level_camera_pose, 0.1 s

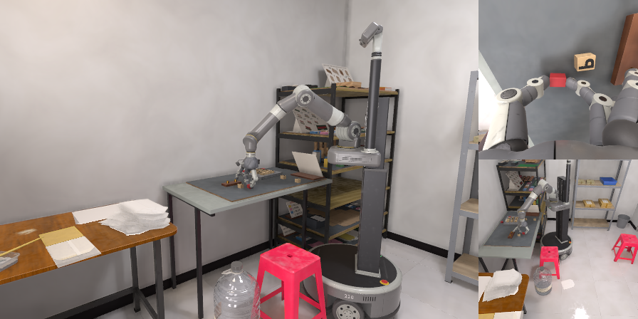R 63 449 1744, -3 100 5, -47 -6 88, 28, tips 0 -28 176, 30 120 161, 0 24 178, -30 119 162. Base. Camera 491, 0 17 99, 100 1 0
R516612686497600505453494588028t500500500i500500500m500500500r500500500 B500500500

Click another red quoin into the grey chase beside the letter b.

R517607689497600505452494588014t500504499i500494505m500495499r500499501
